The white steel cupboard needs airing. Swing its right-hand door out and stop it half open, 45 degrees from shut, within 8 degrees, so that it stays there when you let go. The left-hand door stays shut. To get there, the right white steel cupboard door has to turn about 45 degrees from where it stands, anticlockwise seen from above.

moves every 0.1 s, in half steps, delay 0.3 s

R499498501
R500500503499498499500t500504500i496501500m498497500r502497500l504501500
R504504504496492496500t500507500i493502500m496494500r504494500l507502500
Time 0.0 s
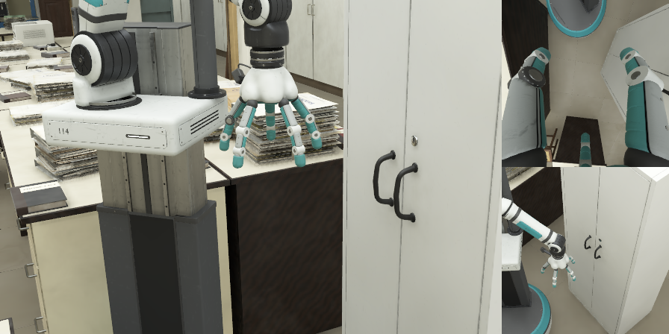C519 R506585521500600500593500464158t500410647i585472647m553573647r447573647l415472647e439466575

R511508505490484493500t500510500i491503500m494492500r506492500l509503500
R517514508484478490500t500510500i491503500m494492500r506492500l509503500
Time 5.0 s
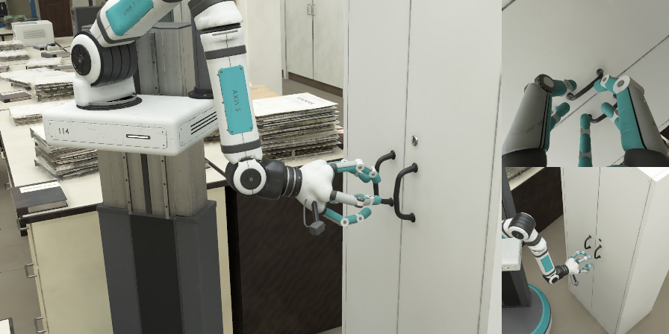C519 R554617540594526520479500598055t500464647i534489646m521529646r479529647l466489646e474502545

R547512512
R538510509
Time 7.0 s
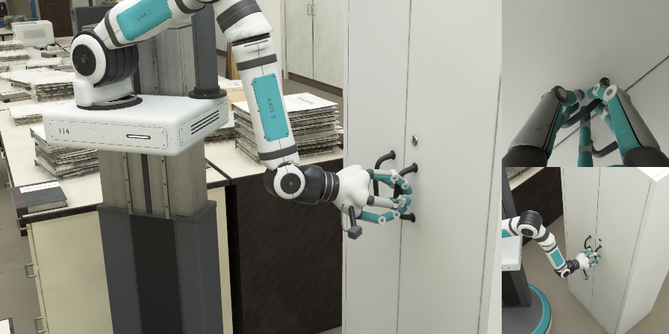C519 R572621545594526520479500598015t500486647i517494648m510514647r491513647l483495647e483509551

Rt500506500i493504499m501500499r503496500l506502499
Ri491504499r504494501l507502498
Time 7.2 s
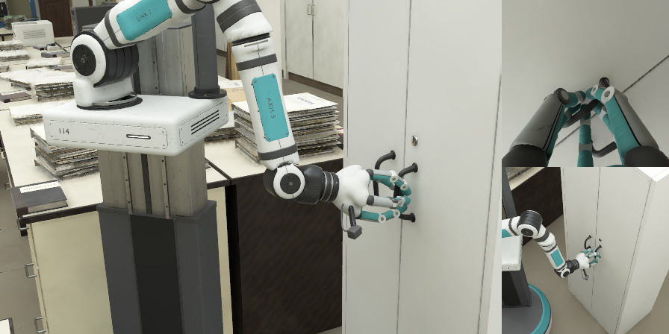C519 R572621545594526520479500598009t500489647i514494648m508513648r493510647l486496647e483509551

R494498500i490504500r500498499l509503501
R490498499500498500500t500505497i490504497m498496498r503494496l509503499
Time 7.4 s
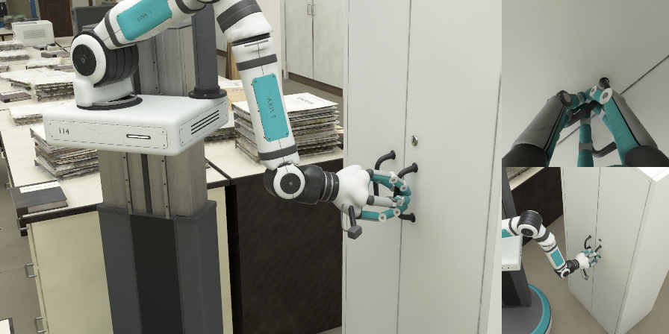C519 R572621545594526520479500598007t500491648i513494649m509513647r495508648l487496648e483509551

R481498493500496500500t500507496i490504492m497494497r505492494l509503493
R470498488499494501500m497494497
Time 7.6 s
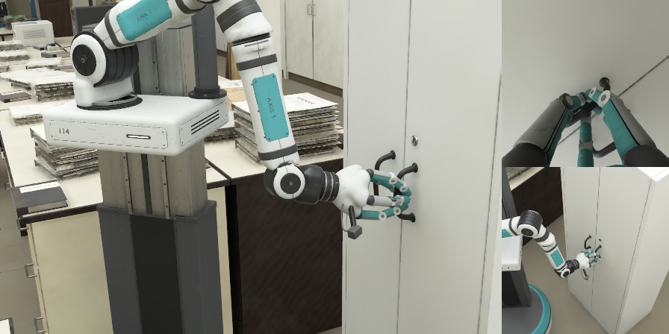C519 R572621545594526520479500598006t500492649i512495650m509514647r495508650l488496649e483509551

R456498480500492503500m497494497
R448498473500488503500t500504497i492504494l507502495
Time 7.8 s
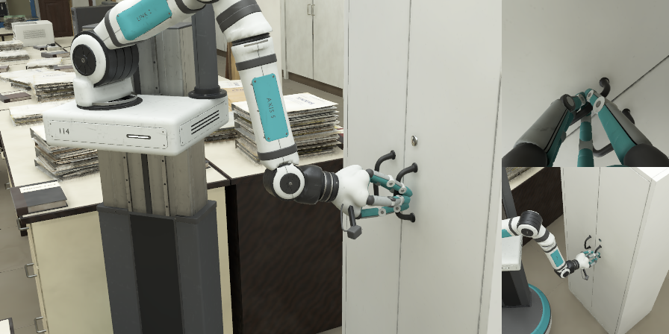C519 R571621545594526521478500598006t500492648i511495652m509514647r495509649l489496652e483509550

R444498466500486503500r504492497
R444500460499484504500i492504495
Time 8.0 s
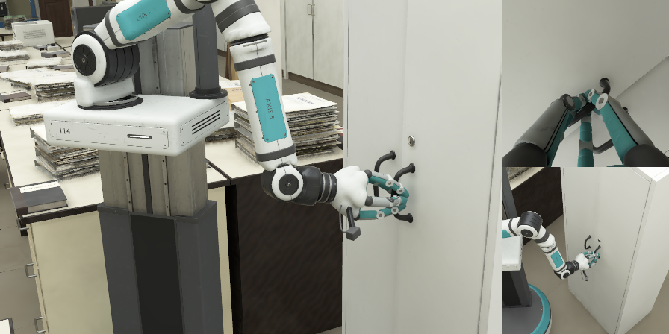C519 R568621543594527523476500597004t500494647i511496649m509513647r496508648l489497649e480508547

R447500457499484504500
R449500454499484504500r503493496
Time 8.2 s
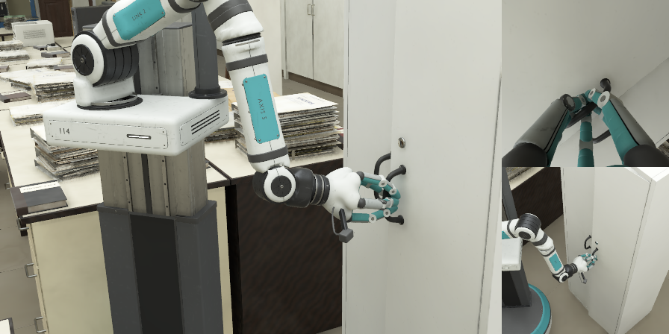C519 R563621540592528527472500596003t500494647i511496649m509512647r497507648l488497648e477508543

R452500452499484504500l507502496
R455500449499484504500i493504496
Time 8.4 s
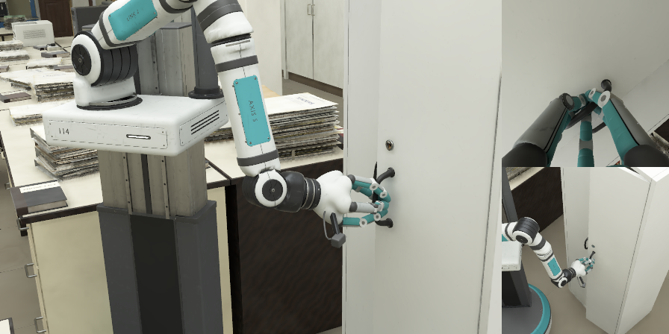C519 R557621535590529533466500594003t500494647i511496649m509512646r497507649l488497648e473508539

R459500450499486501500
R464498451499486501500
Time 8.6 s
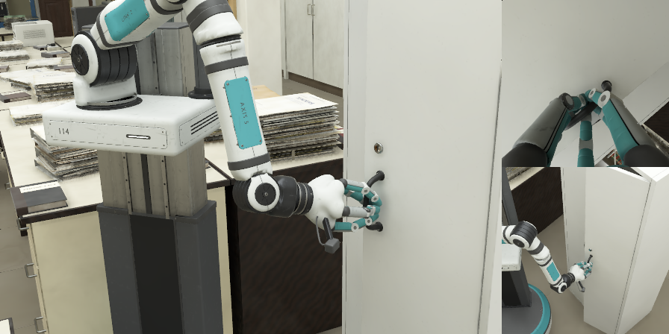C519 R552621530588530538461500592002t500494647i511496649m509512646r497506649l488497648e469508534

R471498455499488504500i494505496
R475500462499490504500l507503496
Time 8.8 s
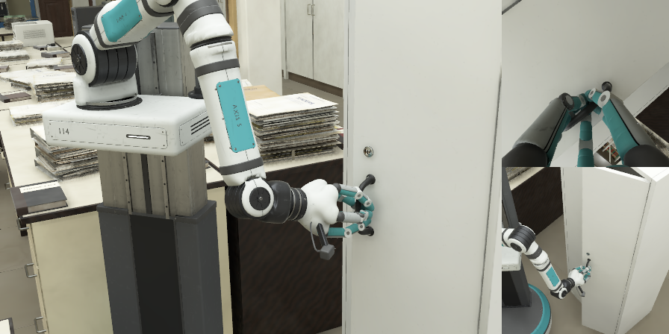C519 R548621524585531542455500589002t500494647i511496649m509511646r497506648l488497648e466510531

R481500471499492501500
R484498476499492501500
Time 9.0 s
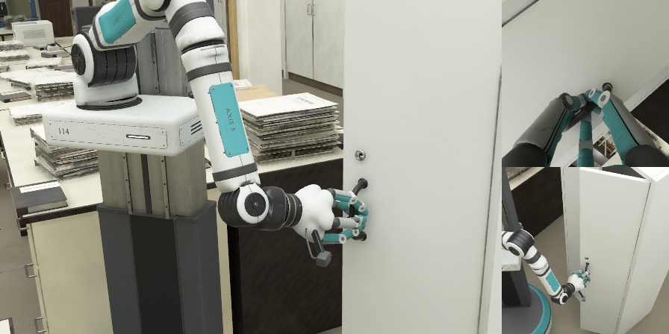C519 R544621519583532546451500587002t500494647i511495649m509511646r497506648l488497648e463511528

R488498486i494505496
R491498492i494505496l506503496
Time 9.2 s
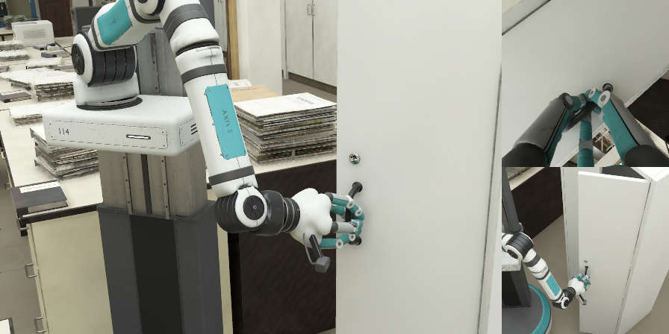C519 R542621515581533549448500585002t500494647i511495649m509511646r497506648l488497648e462513526

Rt500504497
Ri495506496
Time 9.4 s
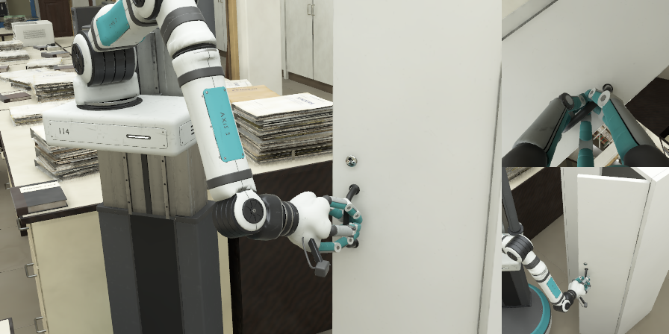C519 R541621512579534551446500584002t500494647i512495649m509511646r497506648l488497648e461513525

hold
hold
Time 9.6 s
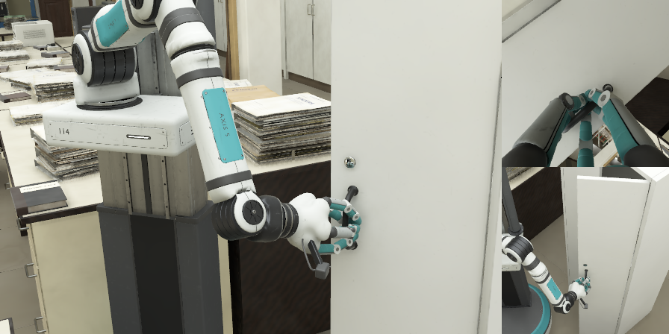C519 R541621511579534551446500584002t500494647i512495649m509511646r497506648l488497648e461514525

R494498503t500503498i496506496
R496498502t500497499i502504498m500501499r499500498l500501498
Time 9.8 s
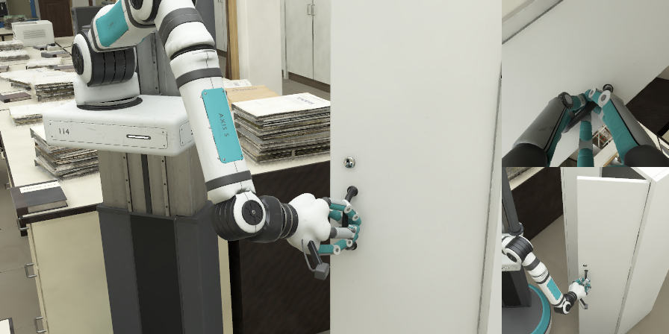C519 R541621511579534551446500584002t500493646i512495649m509511646r497506648l488497648e461514525

R496498502t500486500i514500499m506508500r491511499l489497499
R496498502t500478501i521497500m509513501r486518500l481495500
R497498500t500480500i520497500m509512501r486518500l483495500
Rt500488500i515498499r491512500
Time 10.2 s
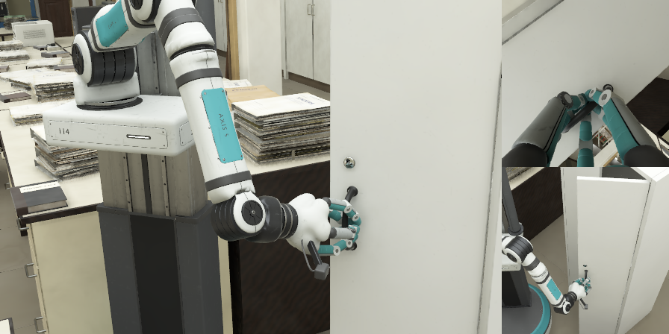C519 R541621511579534551446500584004t500492645i513495648m509512646r496506647l487496648e461514525

R500496500i506498499m502503500l496498500
R500496500i500499500
